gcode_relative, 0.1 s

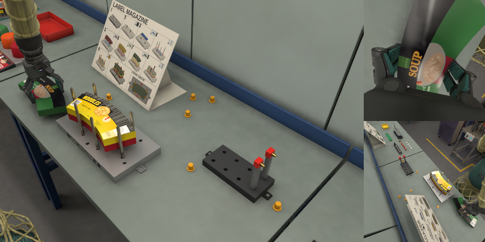R 479 206 35, 0 -1 -100, -100 -7 0, 98. Base. Camera 341 -927 784, 42 63 -65, 83 -55 1

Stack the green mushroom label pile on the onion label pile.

G91 G1 X-6.7 Y-11.9 Z17.3 A0.0 B-0.1 C0.2 S84.0
